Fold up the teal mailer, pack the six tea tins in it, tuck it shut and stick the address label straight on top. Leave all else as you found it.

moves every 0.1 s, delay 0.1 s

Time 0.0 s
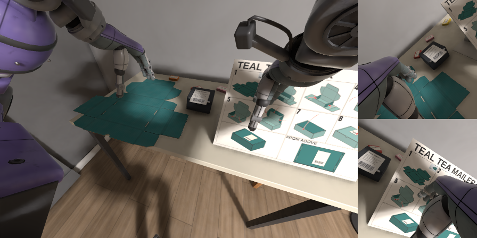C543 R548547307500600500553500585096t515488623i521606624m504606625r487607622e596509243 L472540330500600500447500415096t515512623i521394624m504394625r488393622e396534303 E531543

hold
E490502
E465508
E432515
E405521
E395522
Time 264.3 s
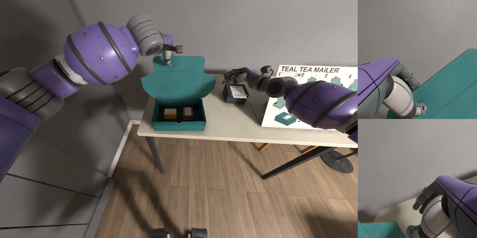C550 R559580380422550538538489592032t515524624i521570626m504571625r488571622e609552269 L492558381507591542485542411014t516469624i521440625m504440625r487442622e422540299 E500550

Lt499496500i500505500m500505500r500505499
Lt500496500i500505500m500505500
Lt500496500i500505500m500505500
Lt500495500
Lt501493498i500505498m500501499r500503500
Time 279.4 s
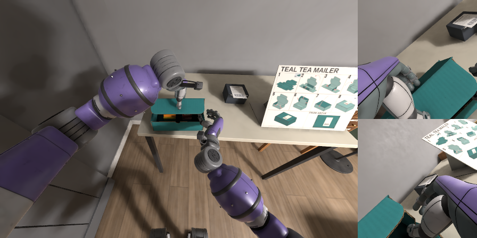C550 R530601342466525591592489537028t515526624i521569625m504568625r487569622e570604231 L503586348500600502478502402053t515486624i521417626m504419626r488423622e432563295 E500550

R518501505493478485500i500498500m500499500r500498500e561466512
R518501515494478484500t500508498i500494499m500498499e557460523
R517498523494477484500t499500500i500499500m500499500
R514494531494477484500t500508498i500496499m500497499 Li500501500
R511489538493477483500t500498501i500501501m500500501
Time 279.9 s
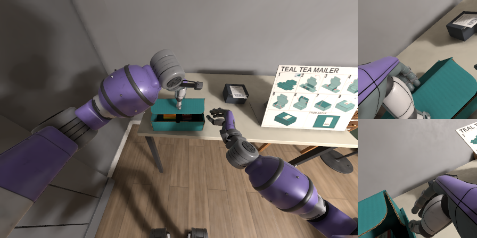C550 R538602343444550566564474573011t515535623i521560625m504562625r487562622e599587238 L503586348500600502478502402054t515486624i521417626m504419626r488423622e432563295 E500550

R506486544493478483500t500503500i500498500m500499500
R501484549494479484500t500496501i500502500m500501500e506455554
R494485551494480485500i500501500e493462555
R485487551494480486500e482464557
R477491548495481486500
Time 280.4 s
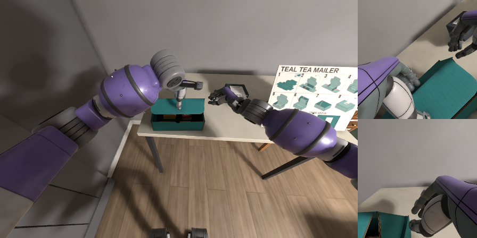C550 R540596365441572537523472593013t515533624i521561625m504561625r487562622e607564263 L503586348500600502478502402054t515486624i521417626m504419626r488423622e432563295 E500550

R465499545496482486500
R456509538496484487500
R447517532496487488500
R448522525497490490500 L500501500502500500500t500499500i500502500
R458527515498493493500 L500502500509500500500t500494500i500505500m500502500
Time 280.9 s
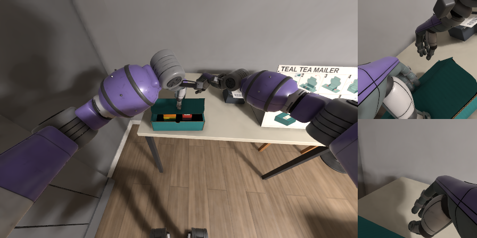C550 R523598385451586514489478597014t515532624i521561625m504562625r487562622e586552290 L503586348500600502478502402054t515487624i521417626m504419626r488423622e432563295 E500550

R473530506m500500501 L500505501517500500500
R487526498500499498500 L500507500521500500500t500492499i500505499m500503499r500502500e486512489
R495517495 L500508499522500500500t500492499i500504499m500503499r500503500
R499509496 L500509499522500500500i500504499m500503499r500503500
L500510499522500500500t501494500r500503500
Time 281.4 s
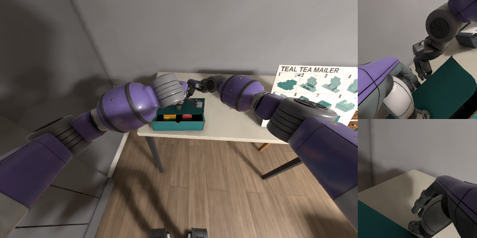C550 R511610388456589509481481596014t515532624i521561625m504562626r487562622e571557296 L503588349500596529478529407046t515482624i521422625m504422625r488425622e427568291 E500550

L500511500522500500500i500504500m500502500
R499503499 L500510500521500500500t501496500r500502500
Rt499497501 L500507500513500500500t501498500
L500505501505500500500t501500500i500501500
Rt499496502 Lt502501500i500499500
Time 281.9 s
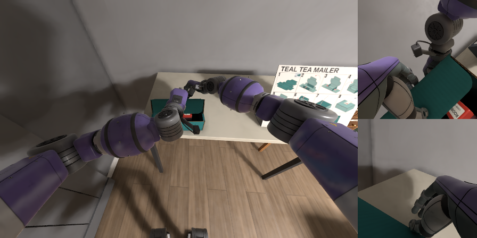C550 R511611387456589509482481596012t515535624i521561625m504562626r487562622e571557296 L503591350501580560479558422039t514478624i521425625m504425625r488428622e424576285 E500550

Lt502502500m500499500
Rt499495501 L500503501501500500500t501501500
L500506497505500500500i500501500m500500501e497502496
L499511493509501500500t499499500i500501500m500501500r500499500
Rt500495501 L499514492511501500500t499500500i500501500m500499500
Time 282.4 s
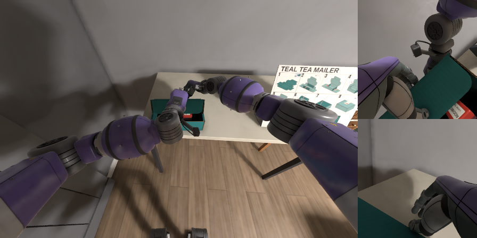C550 R511611387456589509482481596012t515534625i521561625m504562626r487562622e571557295 L503591349501579561479560423041t515480624i521424625m504424625r488428622e424577284 E500550

Rt500495501 L499516493511500500500m500501499
Rt500494501 L500515494511500500500t499500500
L500516494509500500500t500501501i500499500m500502501r500498500
L500515494503500500500t501494500i500504500m500500501r500501500
L500513495497500500500
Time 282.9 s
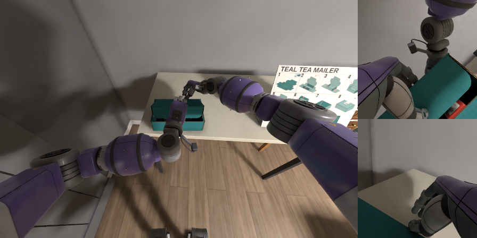C550 R511611388456589509482481596013t515533624i521561625m504562626r487562622e571557295 L503598346501565576478574437042t515480624i521422625m504425625r488427622e423583277 E500550

Rt499493501 L500508497t501493499i500506499m500501499
Lt500494499m500503499
hold
Li500506500
Rt499493500 L499503500t500496499i500504500m500501500
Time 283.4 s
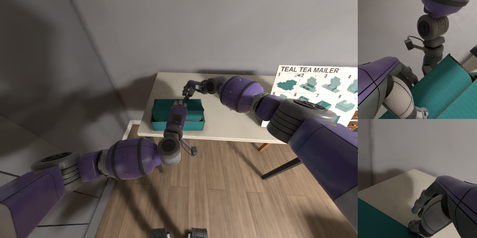C550 R511611388456589509482481596014t515533624i521561625m504562626r487562622e571557295 L503601344501567574479573435040t515479624i521422625m504425625r488428622e423584276 E500550

L497507496501498498500t500499500i500501500
L495513492502495496500t500501500i500499500m500499500r500499500e502508492
L494517490496494495500t500502500i500499500m500499500r500498500
Rt498495501 L495518490490496497500t500502500i500498500m500498500r500498500
L497520491486498499500t500508501i500498500m500498500r500498500
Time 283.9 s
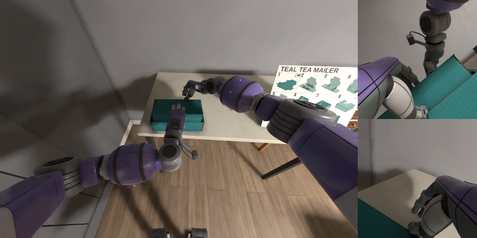C550 R511611388456589509482481596016t515530624i521561625m504562626r487562622e571557296 L501605341501569573486572432036t516472623i521420625m504422625r488426622e423586274 E500550

Rt498497501 L498522493486499500500t500520503i500495500m500495500r500493500
L499524495489499500500t499534503i499491499m500491499r500491500
R500500500t499493501i500504500m500504500r500504500 L499523496491500501500t500518506i499499500m500499500r500499500
R504485502501501499500t499486501i500510500m500509500r500509500 L499508496492500501500t500514506i499500500m500499500r500500499e498497503
R511471503504502498500t500482501i500510500m500510500r501510500 L499489499492501501500t500517507i500502500m500500501r500500499e497491510
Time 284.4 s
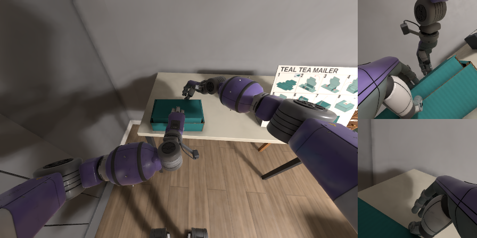C549 R511610388456589509482481596018t514530624i521563625m504563626r487564622e571557296 L501609338501579561488561421027t515455617i521412625m504414625r488419622e423587273 E500550

R525472499509506496500t500487500e534482493 L500477510489503500500t500515506m500499500e497484517
R535485490512508494500t501500499i500503500r500503500e541494483 L501473520485505499500t500503501i500505500m500503500r500501500e498477523
R542493486515509493500t501505499e542509474 L502473528481507498500t501494498i500506500r500501500
R549499484518511492500e539525465 L502475538478508498500t500500501i500504500r500504500
R553503484519512492500t500503500e533533459 L503478545477509498500t500506501i500507500m500507500r500508500
